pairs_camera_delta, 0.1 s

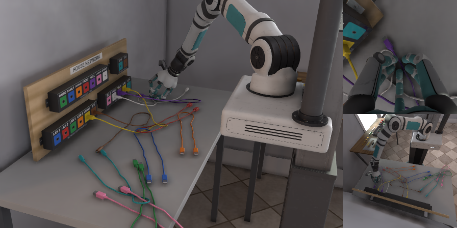R -78 -94 1854, -56 65 52, 75 66 -3, 25, tips 0 -22 146, 21 -7 147, 13 16 146, -13 15 146, -20 -7 147. Base. Camera 707, 3 -91 -41

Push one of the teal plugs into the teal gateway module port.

position x=+3 y=+3 z=+1 rotation rx=+0.0 ry=+0.0 rz=+0.0 grip=-14 thumb thumb_x=+0 thumb_y=+11 thumb_z=+0 index index_x=-10 index_y=+3 index_z=+0 middle middle_x=-6 middle_y=-7 middle_z=+1 ring ring_x=+4 ring_y=-3 ring_z=+0 little little_x=+10 little_y=+3 little_z=+0 | base forward=+0 left=+0 turn_left=+0.0
